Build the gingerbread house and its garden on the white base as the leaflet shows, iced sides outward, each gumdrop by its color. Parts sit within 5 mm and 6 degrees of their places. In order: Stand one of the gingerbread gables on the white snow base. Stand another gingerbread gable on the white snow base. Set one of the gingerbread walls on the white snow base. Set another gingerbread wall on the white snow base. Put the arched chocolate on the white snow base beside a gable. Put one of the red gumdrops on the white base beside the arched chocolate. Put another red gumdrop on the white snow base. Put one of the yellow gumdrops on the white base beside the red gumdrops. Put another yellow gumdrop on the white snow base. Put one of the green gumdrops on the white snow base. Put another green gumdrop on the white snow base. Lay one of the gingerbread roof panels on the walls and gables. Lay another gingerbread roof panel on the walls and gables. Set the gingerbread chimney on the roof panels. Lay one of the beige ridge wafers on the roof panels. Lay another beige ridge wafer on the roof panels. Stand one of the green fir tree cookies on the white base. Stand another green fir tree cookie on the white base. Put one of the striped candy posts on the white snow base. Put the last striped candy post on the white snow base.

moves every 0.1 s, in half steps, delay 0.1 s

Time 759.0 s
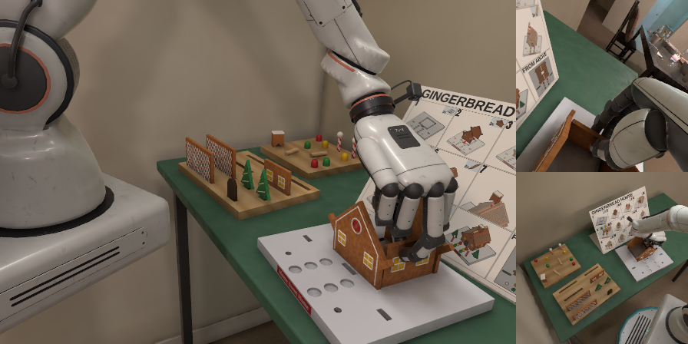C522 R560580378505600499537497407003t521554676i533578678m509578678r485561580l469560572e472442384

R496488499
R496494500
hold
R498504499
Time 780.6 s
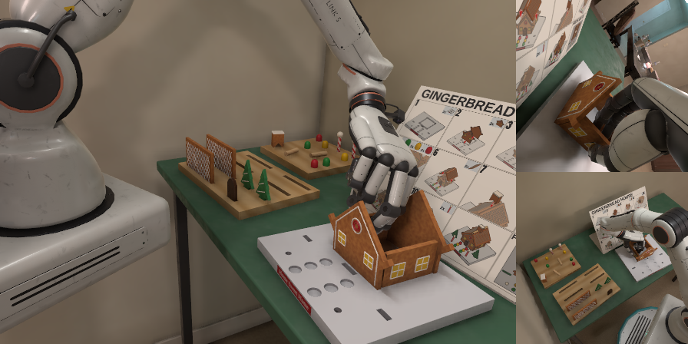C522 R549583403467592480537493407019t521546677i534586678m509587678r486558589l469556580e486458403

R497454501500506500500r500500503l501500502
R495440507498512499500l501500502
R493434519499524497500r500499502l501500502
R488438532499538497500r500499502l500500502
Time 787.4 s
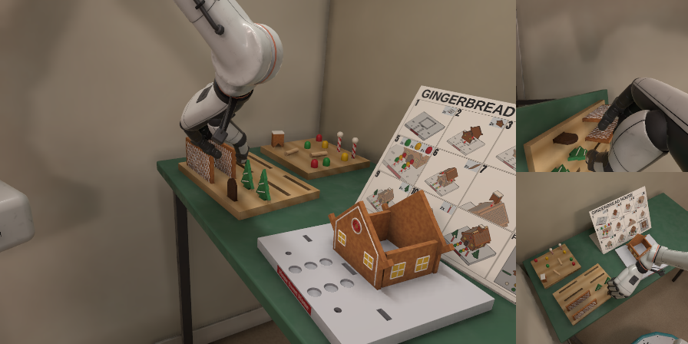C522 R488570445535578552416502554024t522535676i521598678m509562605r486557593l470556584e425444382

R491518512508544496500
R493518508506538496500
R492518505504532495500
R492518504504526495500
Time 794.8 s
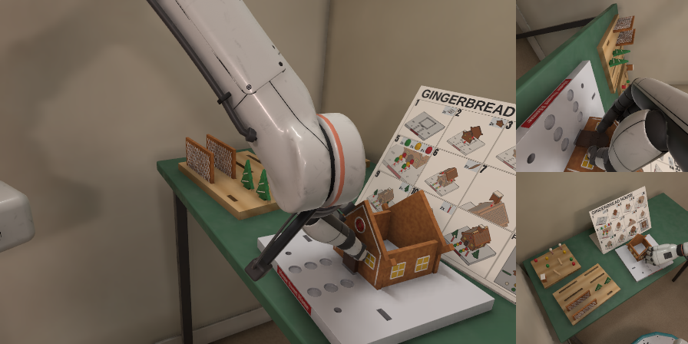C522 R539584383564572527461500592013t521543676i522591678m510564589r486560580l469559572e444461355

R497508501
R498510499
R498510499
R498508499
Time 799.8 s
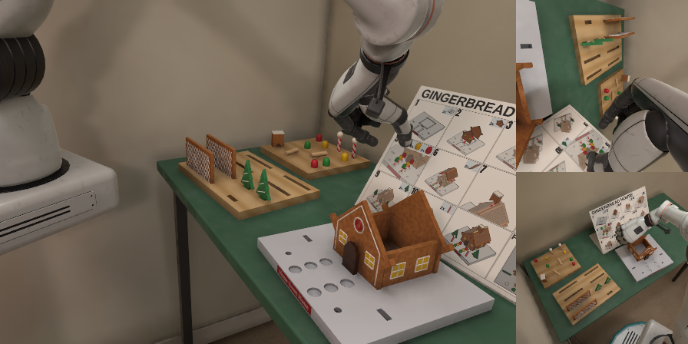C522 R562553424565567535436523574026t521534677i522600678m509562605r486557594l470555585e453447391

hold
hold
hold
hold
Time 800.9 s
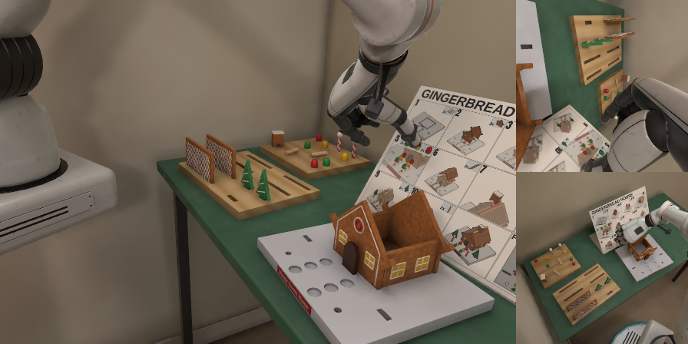C522 R562553424566567535437523574074t521502679i521633680m509562605r486557594l470555585e454447391

hold
hold
hold
Rt500499500
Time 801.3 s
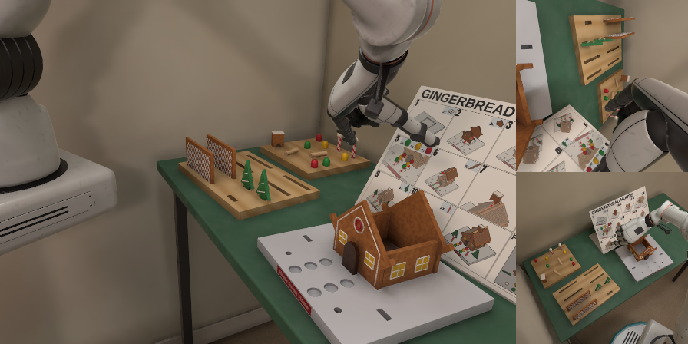C522 R562553424566567535437523574099t522485675i522646677m509562605r486557594l470555585e454447391

hold
hold
R500484500497498497500t500505501i500495501
R504468501495494492500t500510501i500489501
R506456513490486488500t500515501i500489500
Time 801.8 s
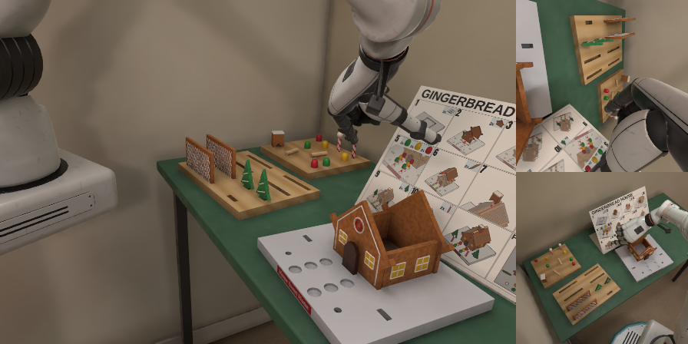C522 R562549424567565535436527572092t522488676i522639679m509562605r486557594l470555585e452446391

R504454529484478486500i500492499
R501460549481468482500i500492499
R494472562478462483500i500488500
R486490565475460487500t499501498i499488500
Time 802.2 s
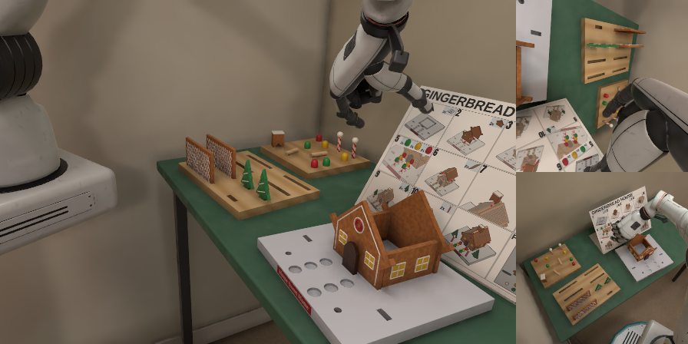C522 R562541434566562542426544551072t522501677i522626678m509562605r486557594l470555585e450444396

R484500567475460486500t499508500i499487500
R481506563476460489500t500512500i500488493
R478512558476460489500t500512500i501488487
R481516552476460489500t500511500i502488480
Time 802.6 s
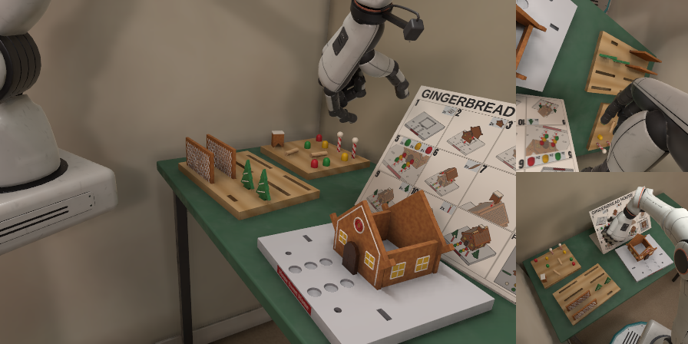C522 R558543448558565549420558517052t521512677i522608671m509562605r486557594l470555585e450445403

R479518550476460491500t500509498i502490485
R481520546476460491500t500510492i502490492
R482520542476460491500t501511484i501497499
R483522541474460490500t502511480i501495500
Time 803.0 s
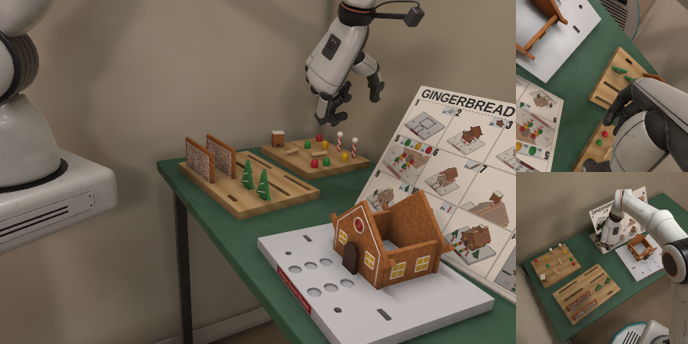C522 R554548457548570553425564485035t522523672i524597656m509562605r486557594l470555585e451446408

R485524539474460490500t501511486
R488522538476460489500t501510493
R489522534476460489500t499499502i500498499
R489522534476458491500t499499502i500496499m500500498r500500497l500501498
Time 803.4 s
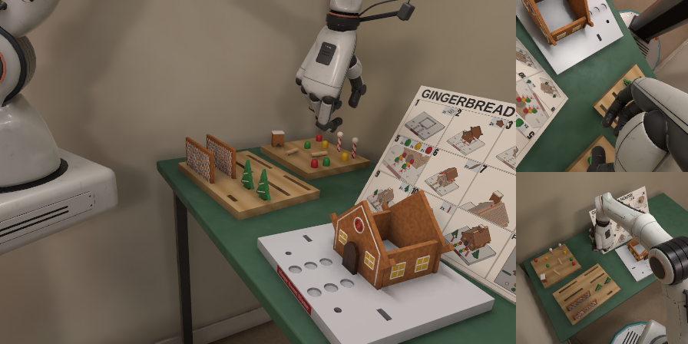C522 R550554467536577552443562447020t523537655i525593656m509562605r486557594l470555585e452449418

R493520536476460489500t501498499i499500500m500500501r500500499l500501500
R495522537476460489500t501501497i500501500m500500501r500500501
R495522537474460488500t501503498r500500502l501500501
R496520535474460488500t500504499i500499500r500500501
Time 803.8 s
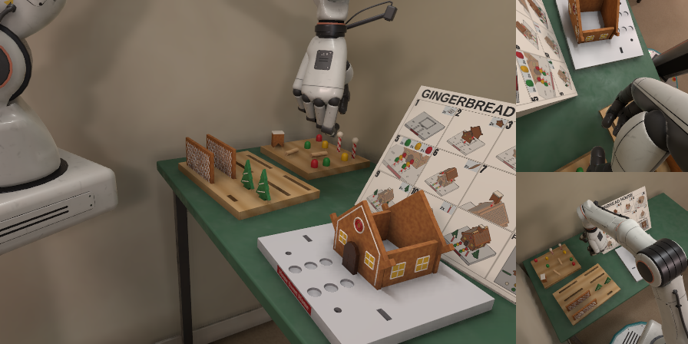C522 R549560475526584547469553421021t524535655i525593656m509562605r486557594l470556585e453452426

R496520539476460489500t500506499i500496499m500500498r500500498l501500498
R496522539476460489500t500502500i500499500m500499500r500500499l500499500
R495524541476458489500t500503499i500497499m500500499r500500498l500500499
R494524545478458490500t501500501i500502501m500500501r500500501l500500501
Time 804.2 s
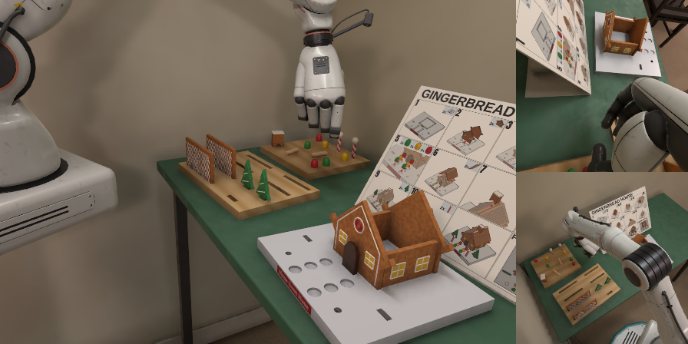C522 R548565483519591538501539408015t524540654i525591656m509561605r486557593l470555584e453456434

R493526547476458491500
R491530548476460491500
R487532546478460492500
R486536544478460492500
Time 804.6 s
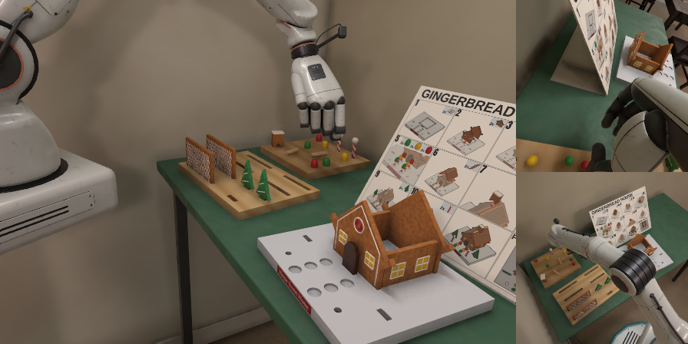C522 R546573493514596526533521408016t525540655i525593657m509562605r486557594l470556584e452461442

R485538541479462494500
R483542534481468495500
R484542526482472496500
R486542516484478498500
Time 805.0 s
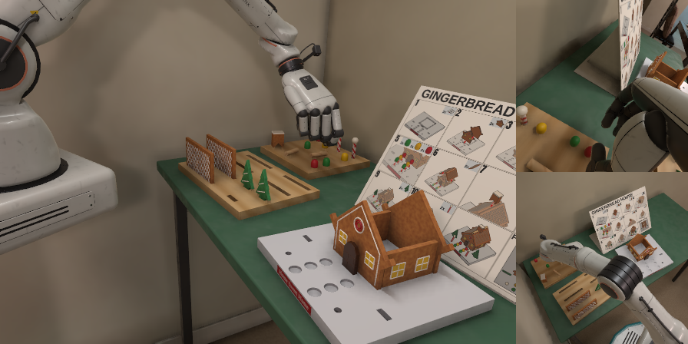C522 R542582500512598514556505417016t525540655i525593657m509562605r486557594l470556584e451466450

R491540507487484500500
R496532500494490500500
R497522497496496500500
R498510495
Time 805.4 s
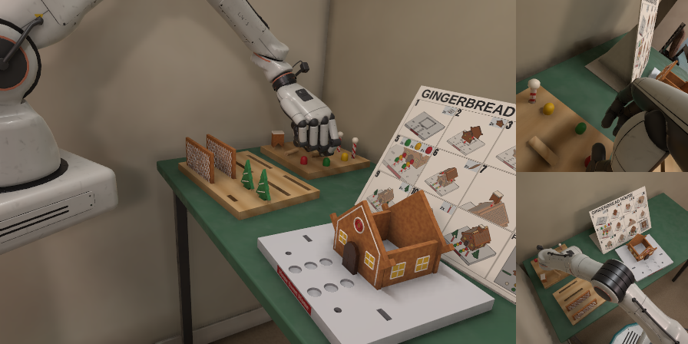C522 R541590501510599507563499422016t525540655i525593657m509562605r486557594l470556584e452471453

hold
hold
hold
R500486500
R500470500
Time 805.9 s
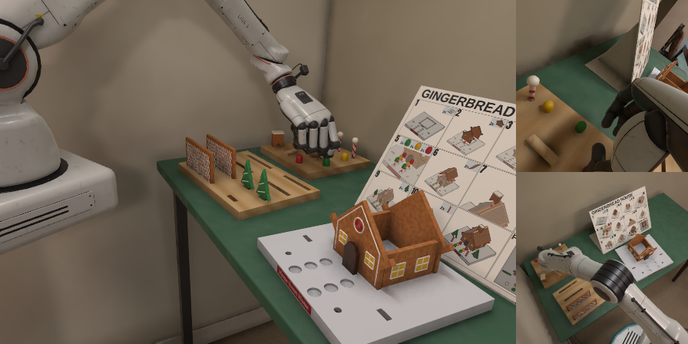C522 R541590501510599507563499422016t525540655i525593657m509562605r486557594l470556584e452470453

R499452497499498502500
R498440495496496505500
R496428492493496508500
R493426489492496510500
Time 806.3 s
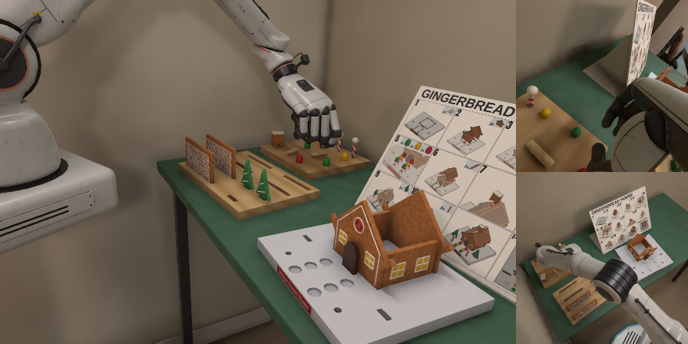C522 R541579500508600505564499423016t525540655i525593657m509562605r486557594l470556584e450465450

R492436482494494511500
R489450472497494509500
R485476467497498507500
R483496470
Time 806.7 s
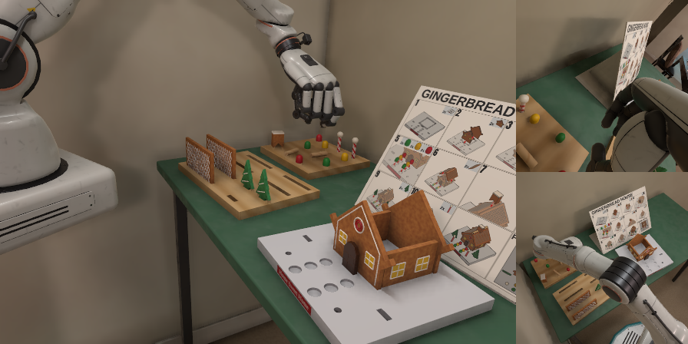C522 R538566495501600502567501426016t525540655i525593657m509562605r486557594l470556584e447459445

R490510481
R496514492
R499510497
R499502497
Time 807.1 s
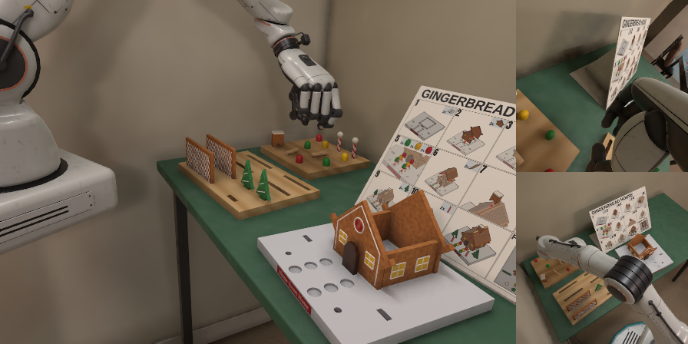C522 R537568492500600501567501426016t525540655i525593657m509562605r486557594l470556584e447458444

hold
hold
R498486506501496498500
R496478516501492496500
R489490534503486493500
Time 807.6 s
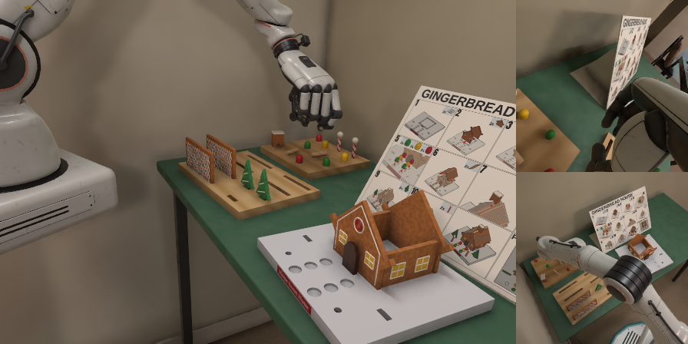C522 R537567493501600502569501427016t525540655i525593657m509562605r486557594l470556584e446457444

R483512551506480489500
R480540554509478488500
R481560546510480491500
R484570532508486495500
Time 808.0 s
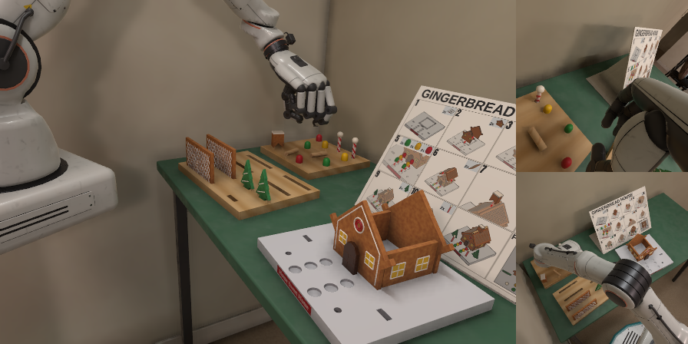C522 R534570503507600506577498436016t525540655i525593657m509562605r486557594l470556584e443457446

R490562522
R494554511504498500500
R497544503
R498534499
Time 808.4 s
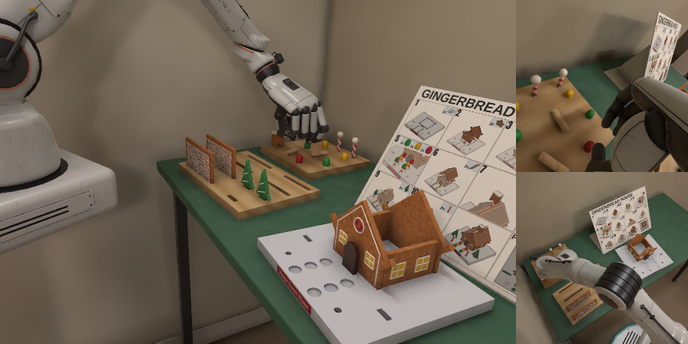C522 R532584509508599510581499441016t525540655i525593657m509562605r486557594l470556584e444462451

R499522497
R499510497
hold
hold
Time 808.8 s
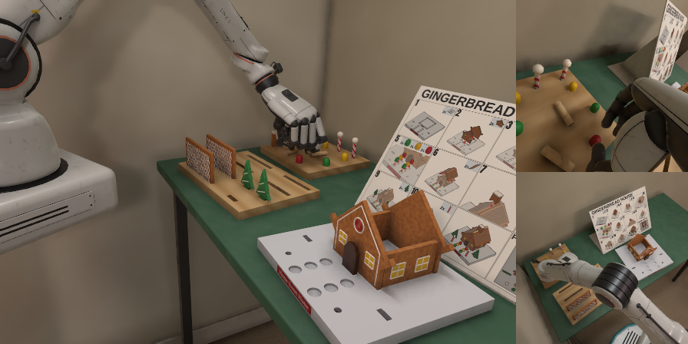C522 R532590509508599510581499441016t525540655i525593657m509562605r486557594l470556584e446464452

hold
hold
R501512498
R503524497
R501526496
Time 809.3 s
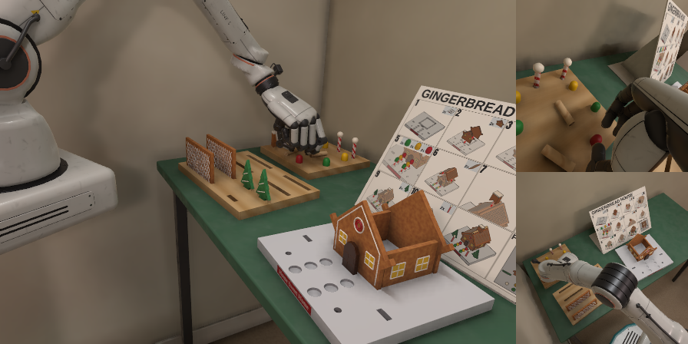C522 R532593509508599510581499441016t525540655i525593657m509562605r486557594l470556584e447466453

R501520498
R499514497
R499508497
hold
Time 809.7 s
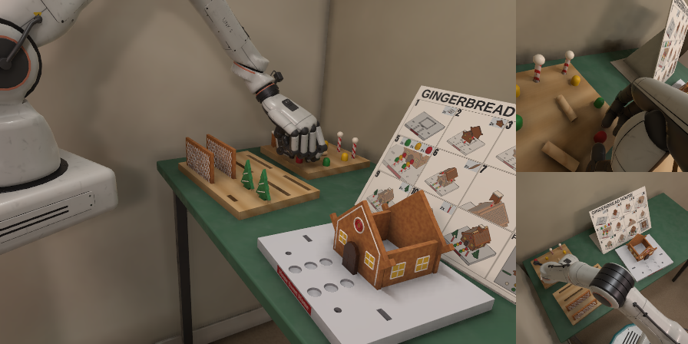C522 R532596508508599510581499441016t525540655i525593657m509562605r486557594l470556584e447468454

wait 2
Rt499506500i500495500
hold
Rt500505500i501495500
Ri501494500
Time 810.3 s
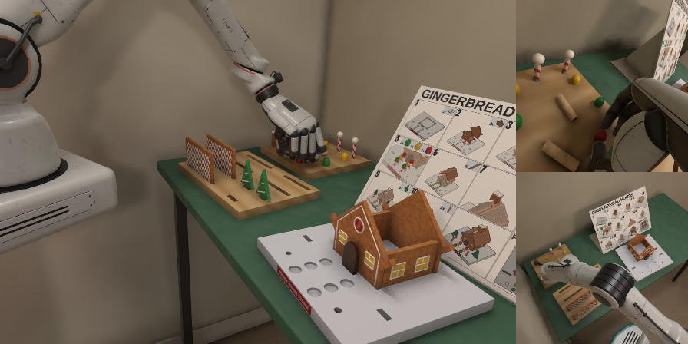C522 R532596508509599510581499441009t524545655i525589657m509561605r486557594l470556584e447468454

hold
Rt500502500i500494500
Rt500503500i500494500
Rt500499499i500499499
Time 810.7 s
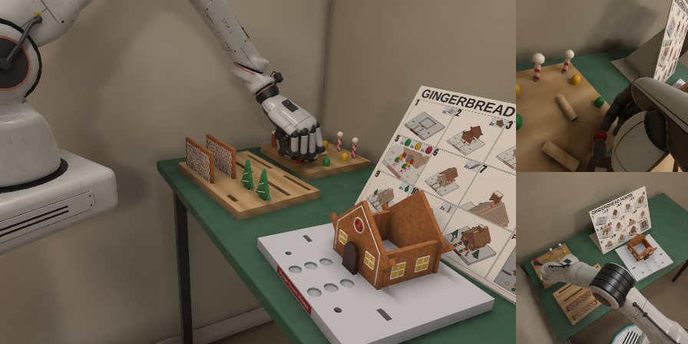C522 R532596508509599510581499441005t524547655i525584657m509561605r486557594l470556584e447468454

Rt500500498i500499498m500500498r500500498l500500498
Rm500500496r500501496l500500497
Rt500503499i500497499r500500496l501500496
Rm500500496r500501497l501501497
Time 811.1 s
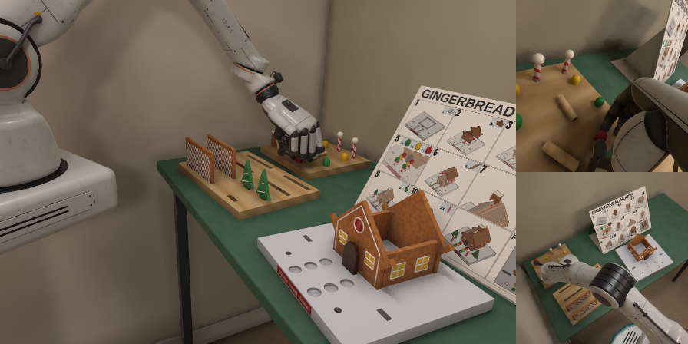C522 R532596508509599510581499441005t524546654i526583656m509562602r486557591l469556582e447468454

Rr500501498
hold
Rt501502500
R501490498
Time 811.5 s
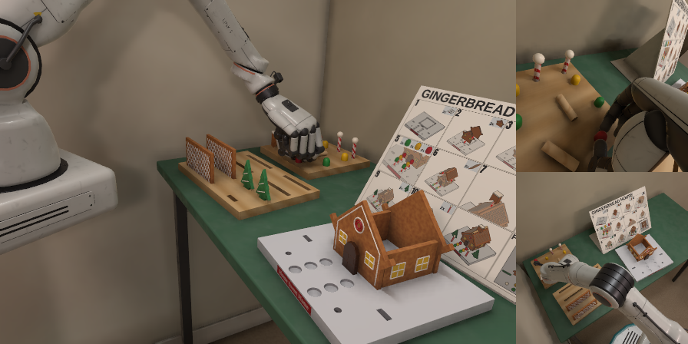C522 R532596508508599510581499441004t524546654i526582657m509562599r486558588l470557580e447468454

R499476497
R495460485
R488452464
R483456436
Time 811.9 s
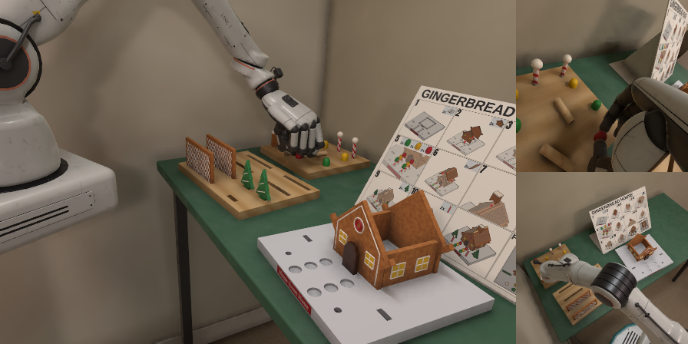C522 R531590506509599510581499441005t524546655i526582657m509562599r486558588l470557580e445461450

R476468414
R476482399
R478490394
R480496392497502501500
